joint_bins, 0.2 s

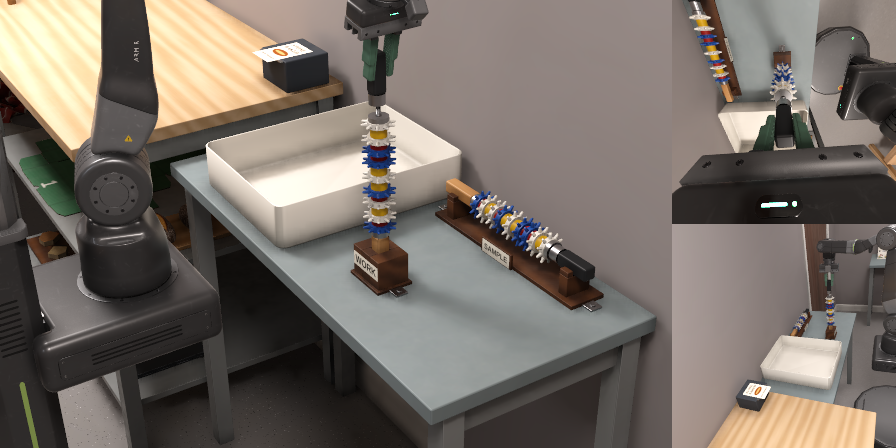R joints 19 17 73 10 93 -110, 455 -160 383, 0 19 -98, -100 -3 0, 24. Torso joints 422. Base. Camera -380 -1478 979, 43 76 -49, 86 -51 -4

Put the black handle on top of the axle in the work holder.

128 128 130 128 126 128 32 128 128 128 128
